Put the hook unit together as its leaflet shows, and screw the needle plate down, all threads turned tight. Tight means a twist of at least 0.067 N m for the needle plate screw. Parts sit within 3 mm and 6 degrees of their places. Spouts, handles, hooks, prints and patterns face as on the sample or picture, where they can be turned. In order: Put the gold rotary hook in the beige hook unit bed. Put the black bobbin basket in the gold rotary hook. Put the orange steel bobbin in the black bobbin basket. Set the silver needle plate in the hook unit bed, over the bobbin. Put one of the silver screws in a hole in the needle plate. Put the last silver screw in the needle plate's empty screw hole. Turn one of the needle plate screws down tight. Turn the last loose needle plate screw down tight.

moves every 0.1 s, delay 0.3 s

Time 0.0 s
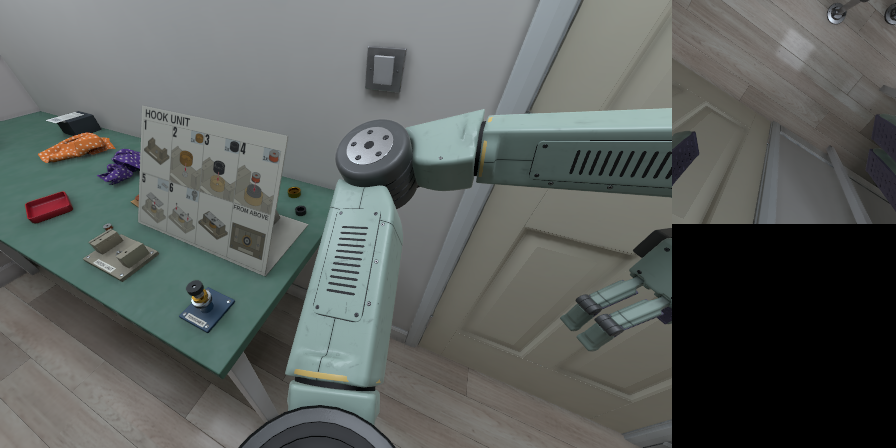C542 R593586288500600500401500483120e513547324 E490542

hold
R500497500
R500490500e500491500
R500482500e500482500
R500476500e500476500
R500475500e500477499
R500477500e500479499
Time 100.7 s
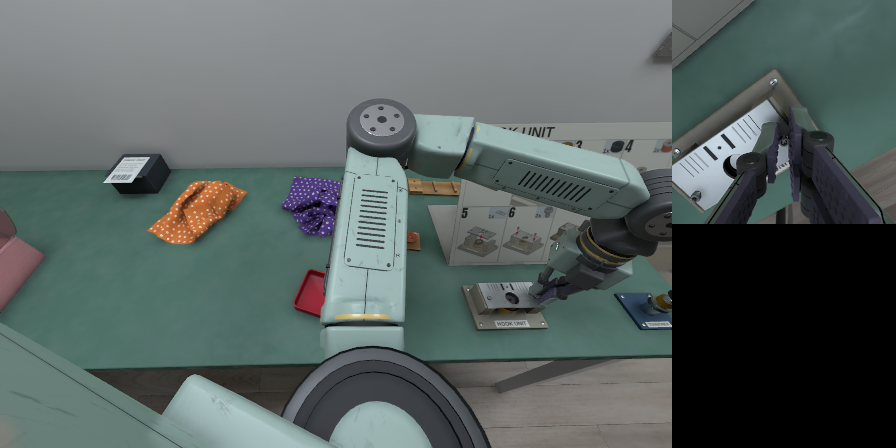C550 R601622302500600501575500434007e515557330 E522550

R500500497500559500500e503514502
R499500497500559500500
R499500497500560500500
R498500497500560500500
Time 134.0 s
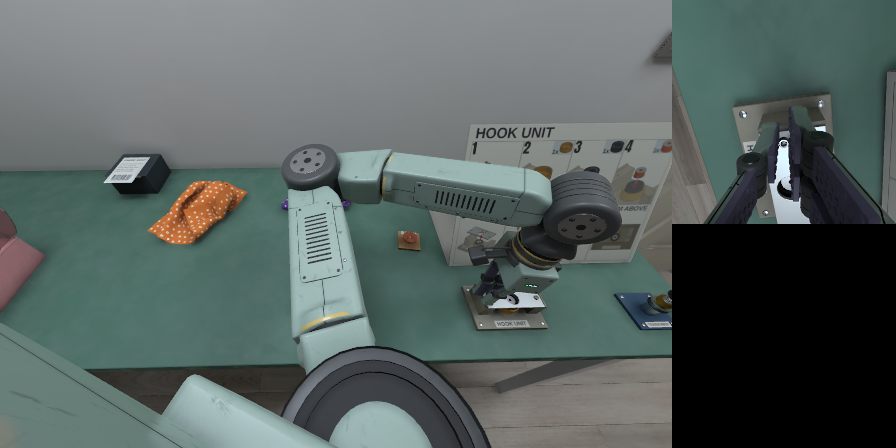C550 R574622301500600500513500599007e490576332 E522550

R501499498501473500500
R501499497501453500500
R501498497500444499500
R501499497500441499500
R502500497500441500500
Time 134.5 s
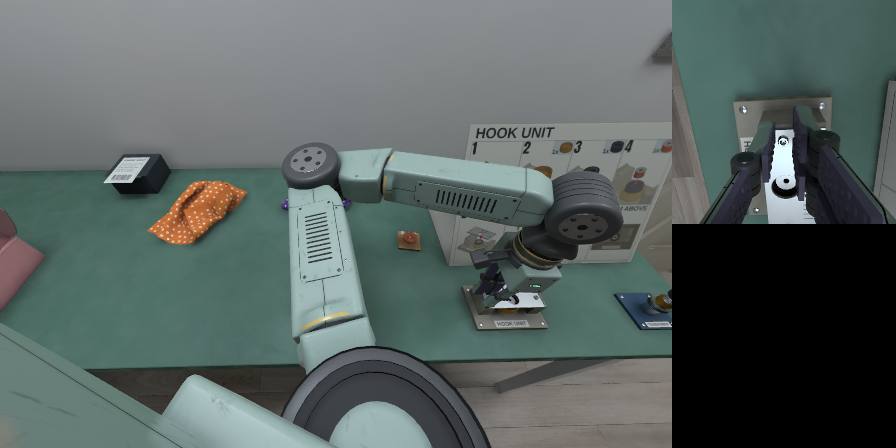C550 R574622301500600500495500600014e491574332 E522550

R503500498499442500500
R503500499499442500500
R503500500500440500500
R504500500500440500500
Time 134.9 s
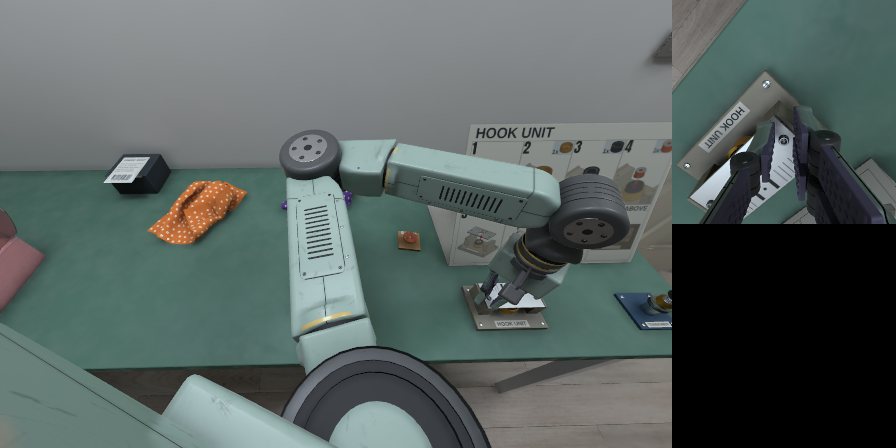C550 R575622299500600501421499562014e491568331 E522550

R503500501500440500500
R503500502500441500500
R503499502500440500500e500487497
R502499503500441500500
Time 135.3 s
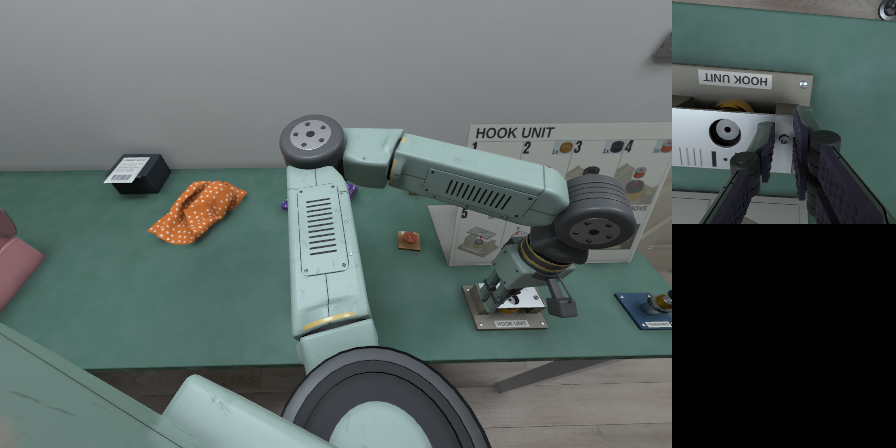C550 R576622299500600500402500480014e492562330 E522550

R501500503500442500500
R500500503500441500500
R500500503501441500500e498487496
R499500503501440500500e498500500
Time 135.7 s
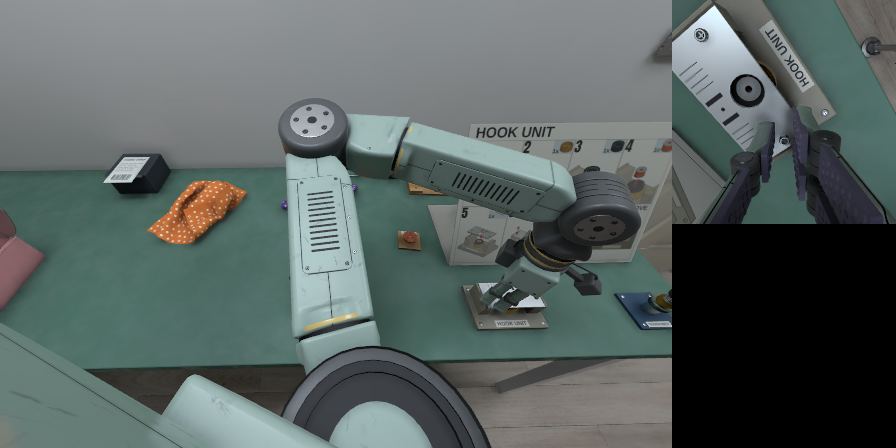C550 R577621300500600500452500412014e492555329 E522550

R498500503500440500500
R498500503500441499500e496497498
R498500502500441500500e496501500
R497500501500440500500e497499499
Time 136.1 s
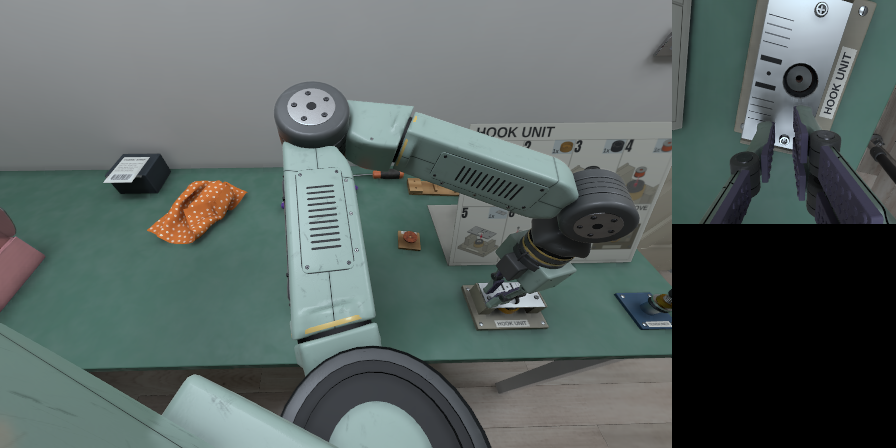C550 R577621301500600500537500407014e492551327 E522550

R497500501500441500500e496504501
R497500500500441500500
R497501499500440500500e497496498
R497501499500440500500e497502500
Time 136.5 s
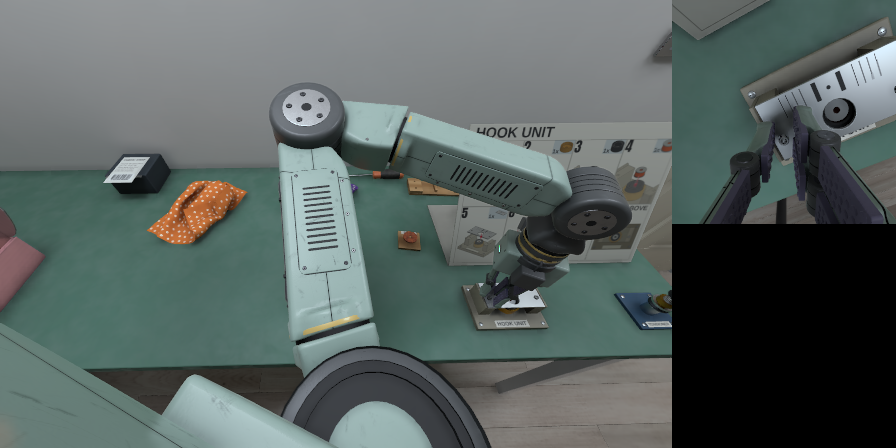C550 R576622302500600500595500468014e490550327 E522550

R497501498500444500500
R498501499500466500500e499495498
R499501500500486500500
R500500500
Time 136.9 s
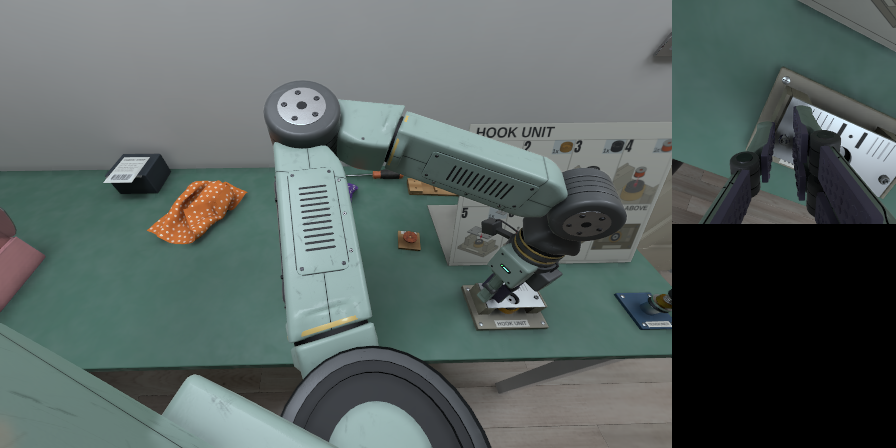C550 R575622302500600500585500552014e488550327 E522550

hold
R500500500500501500486
R500500500500503500500
R501500500500508500500
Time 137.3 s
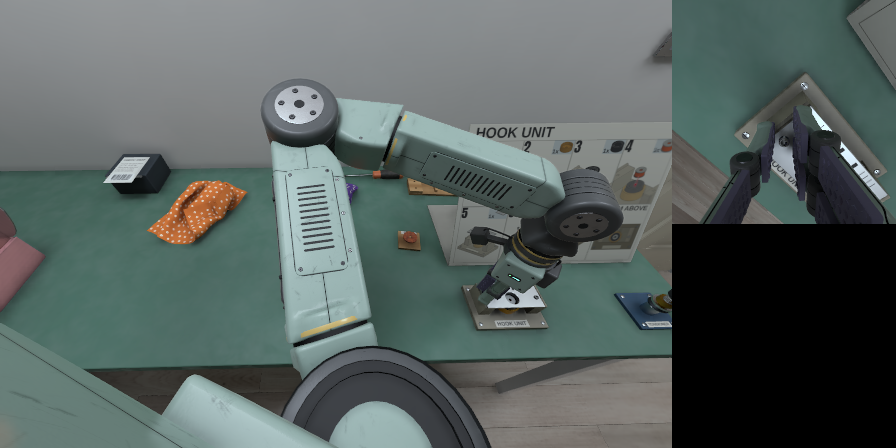C550 R574622302500600500565500576014e488549326 E522550

R502500501500527500500
R503500501500547500500
R503500501500557500500e503520507
R504500501500560500500
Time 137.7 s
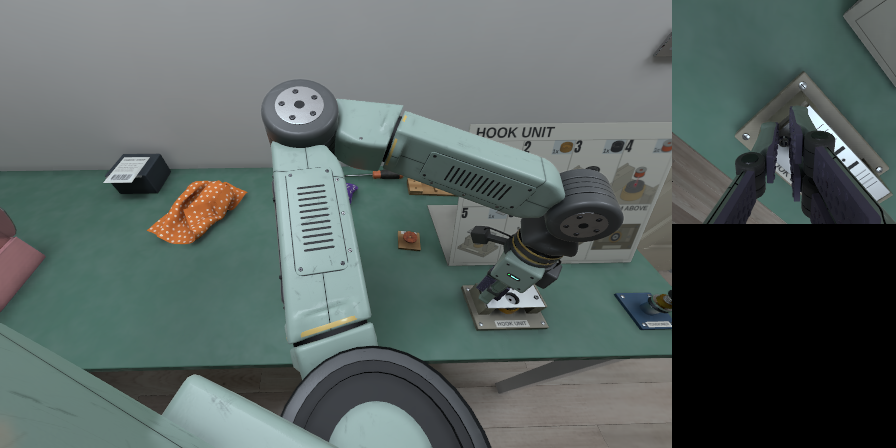C550 R575622302500600500569500572008e488549326 E522550

R504500500500559500500
R504500499500560500500
R503500498500559500500
R503500498500559500500e504517504
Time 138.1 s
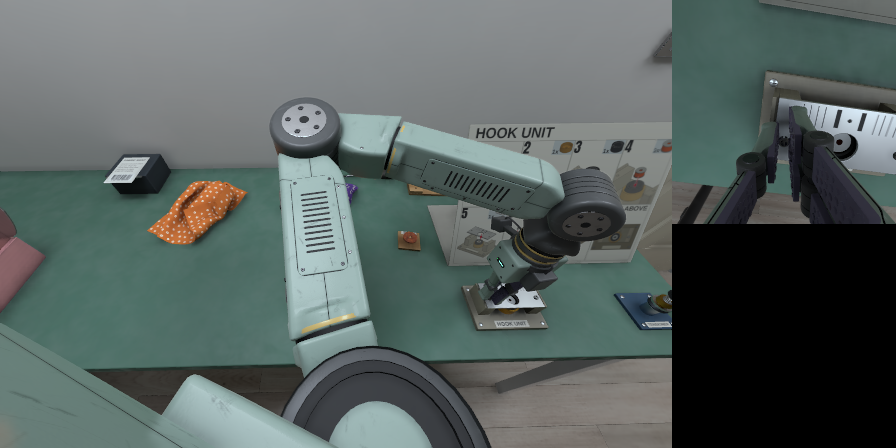C550 R576622302500600500600500505007e489557329 E522550

R502500497499559500500
R502500497499560500500
R501500496500560500500
R500500496500560500500
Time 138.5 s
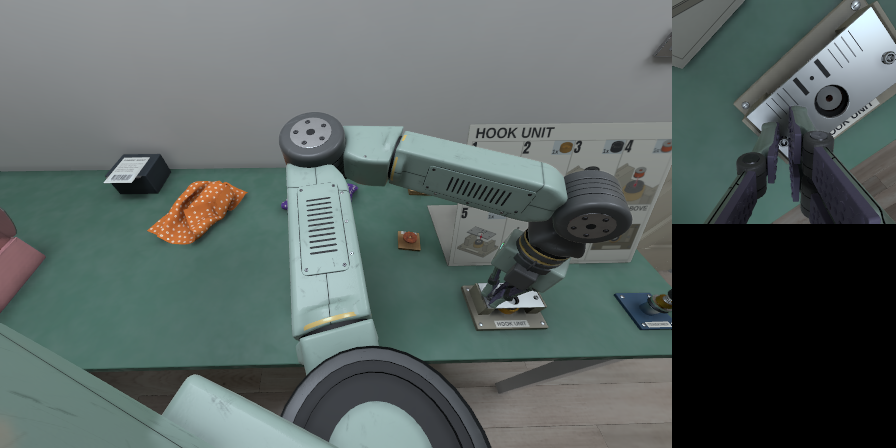C550 R577622302500600501568501427007e492563330 E522550

R499500497500560500500e502515502
R499500497499559500500
R498500497499558500500
R498500498500558500500
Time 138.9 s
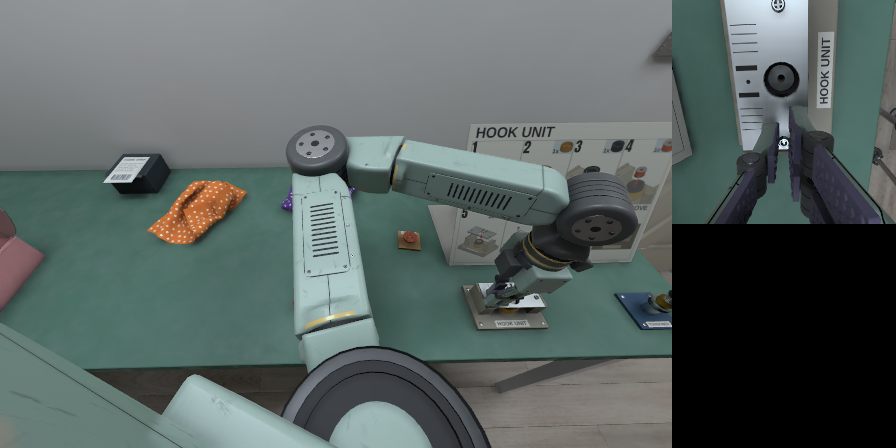C550 R578622300500600500486500401007e493568332 E522550

R497500498500561500500e496499500
R497500499500560500500e496494499
R497500500500560500500
R497500501500559500500
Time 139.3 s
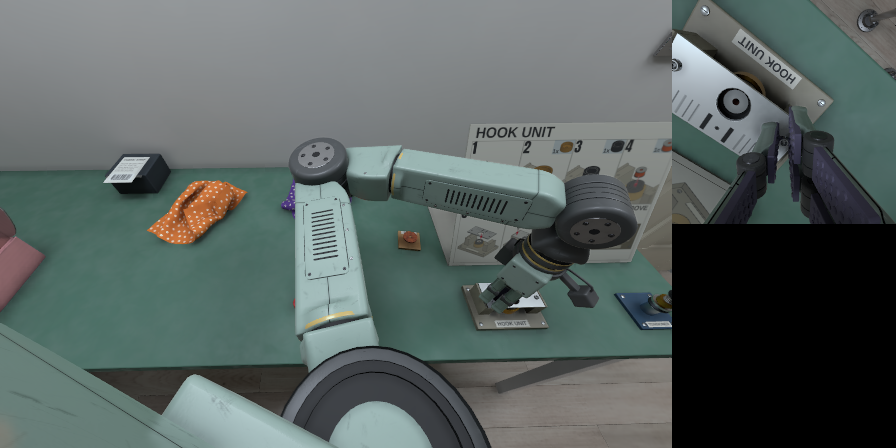C550 R577622299500600500416500446007e494574332 E522550

R497500501500559500500e496502500
R497500502500560500500e494493499
R498500503500560500500
R498500503500560500500
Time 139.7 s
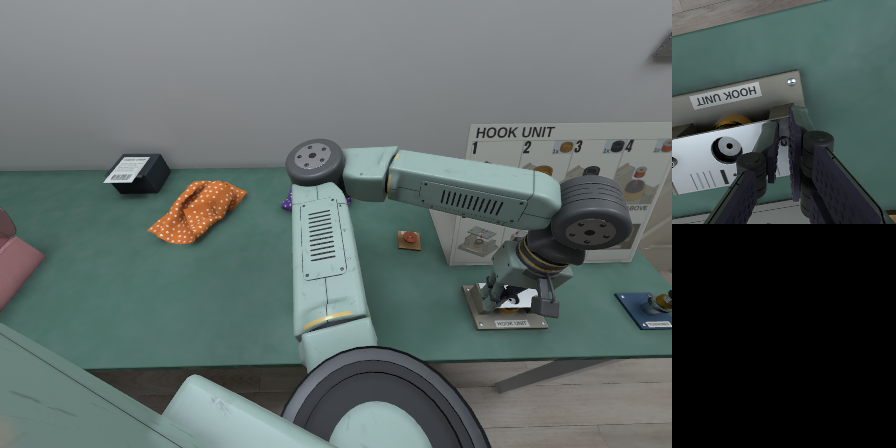C550 R575622299500600500405500530007e492574332 E522550

R499500503500560500500
R500500503500555500500
R500500502500536500500
R500500501500514500500
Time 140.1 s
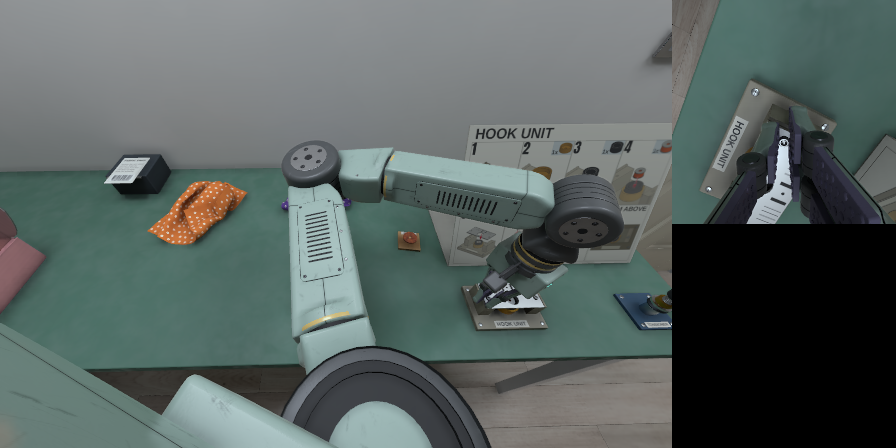C550 R574623300500600500463500593007e491575332 E522550

hold
hold
R500500500500498500510
R501499499500492500507
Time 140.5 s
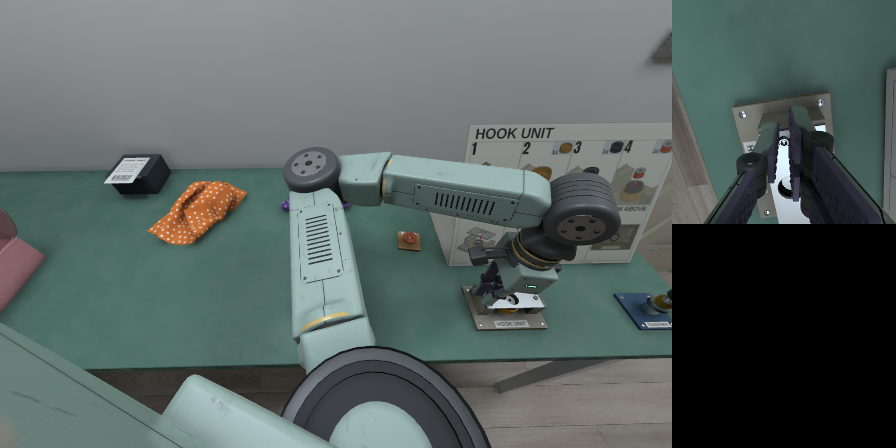C550 R574623301500600500515500599007e491577332 E522550

R501499498500473500500
R501498497500453500500
R500498497500444500500
R501499497500441500500
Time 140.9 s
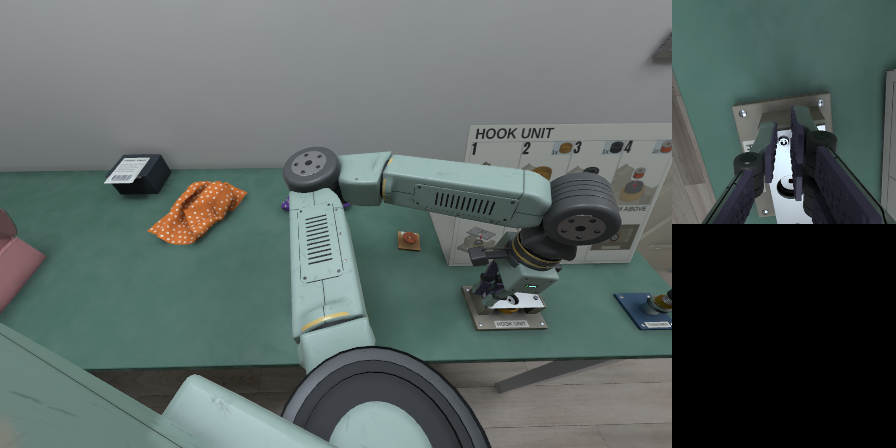C550 R574623301500600500510500599014e491577332 E522550

R502500498500441500500
R503500498500442500500
R503500499500442500500
R504500499500441500500
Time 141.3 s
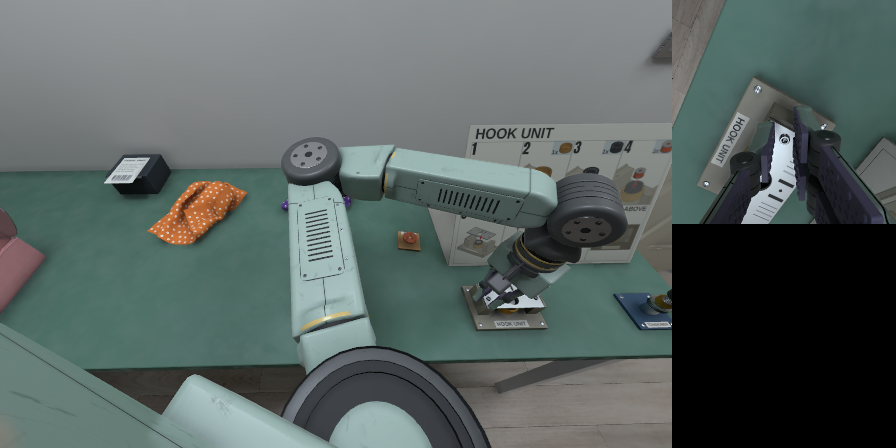C550 R575622300500600500439500579014e491572332 E522550

R503500500500441500500
R503500501500441499500
R503500502500442500500
R503500502500441500500
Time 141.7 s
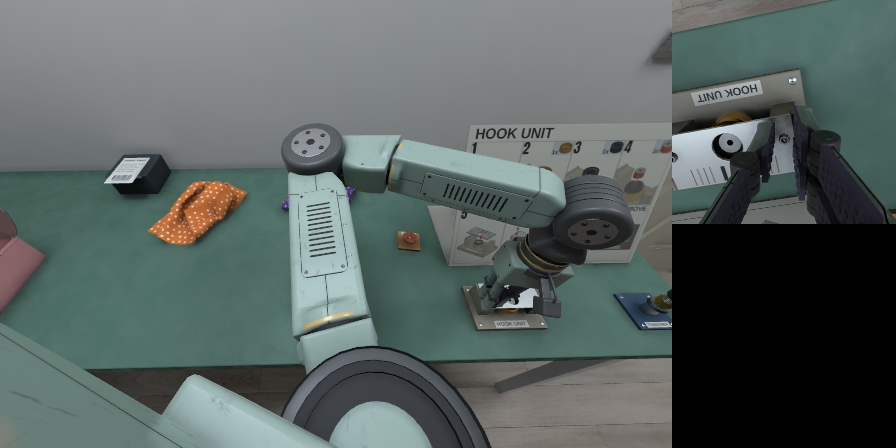C550 R576622299500600500400500507014e492566331 E522550

R502499502500441500500
R501499503500441500500
R501500504500442499500e498487495
R500500503500443499500e497488495
